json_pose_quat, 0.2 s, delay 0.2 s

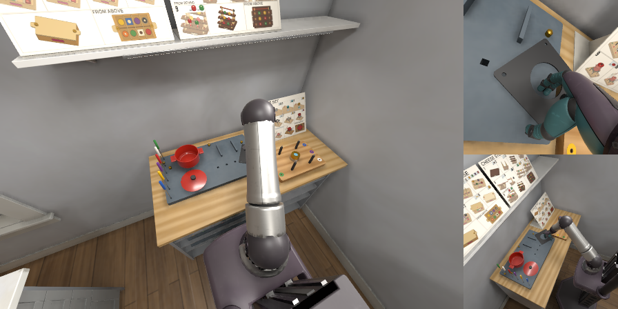R 530 -263 49, -19 6 -98, 94 -29 -20, 66, tips 15 6 125, 24 88 126, 6 88 126, -9 40 66, -21 39 59. Base. Camera 15 122 832, 60 -26 -76, -39 -92 0
{"arm": {"position": [0.530, -0.263, 0.049], "rotation": [0.080, -0.800, -0.591, 0.061], "gripper": 0.066, "thumb": [0.015, 0.006, 0.125], "index": [0.024, 0.088, 0.126], "middle": [0.006, 0.088, 0.126], "ring": [-0.009, 0.040, 0.066], "little": [-0.021, 0.039, 0.059]}, "base": [0.000, 0.000, 0.000]}

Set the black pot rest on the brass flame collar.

{"arm": {"position": [0.494, -0.251, 0.048], "rotation": [0.081, -0.800, -0.591, 0.061], "thumb": [0.015, 0.007, 0.124], "index": [0.023, 0.087, 0.126], "ring": [-0.009, 0.040, 0.067]}}
